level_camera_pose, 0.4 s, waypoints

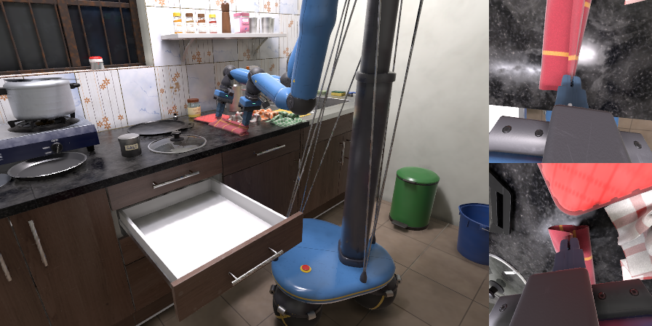R -149 326 1517, -32 94 -12, 77 33 55, 2. L -6 326 1329, -25 94 23, 81 7 58, 2. Base. Camera 1182, -1 37 93, 100 4 0
R463582629468594488577533555002 L499581582475594523581507558002 B500500500

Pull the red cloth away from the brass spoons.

R467585632464592483575540553000 L503585585474595520581510557005
